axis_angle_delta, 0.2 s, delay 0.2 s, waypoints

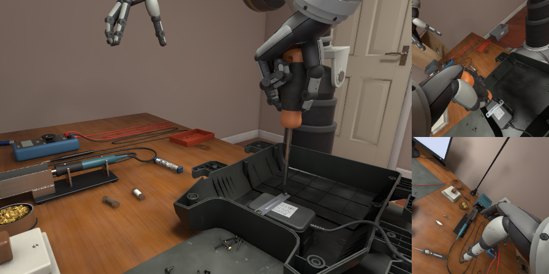R 594 -69 279, 0 0 -100, 100 0 0, 81, tips 13 -10 103, 18 89 104, 3 90 105, -11 90 102, -24 88 86. L 528 237 192, -13 8 -99, 9 99 7, 20, tips 12 -23 104, 20 -55 105, 5 -57 104, -9 -36 47, -18 -35 43. Camera 836 427 254, -61 -73 -30, -77 63 1

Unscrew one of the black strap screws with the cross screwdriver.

right position: -0.1 0.0 0.0
left position: -0.8 -0.4 -0.2; rotation: 0.27 0.04 0.96 0.6; gripper: 0.5; thumb: 0.3 -2.1 -0.7; index: -0.1 0.7 -0.3; middle: 0.0 0.8 -0.3; ring: 0.0 0.0 0.0; little: 0.1 0.1 0.0
